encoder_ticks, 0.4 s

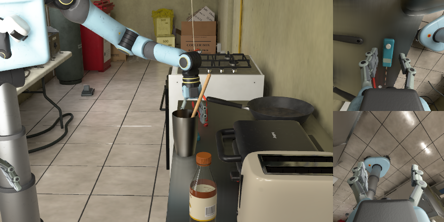R joints 30 0 86 0 -115 0, 516 -241 129, 0 0 -100, 0 -100 0, 104. L joints -1 54 85 56 -80 -38, 384 562 68, 11 -2 -99, -56 -82 -5, 56. Torso joints 633. Camera 1409 -478 622, -71 62 -33, 66 75 -1
2384,2048,3022,2048,741,2048,104,2035,2667,3020,2684,1140,1610,56,633

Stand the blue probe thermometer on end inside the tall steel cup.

2384,2048,3021,2048,741,2048,104,2070,2624,2967,2645,1114,1543,56,634
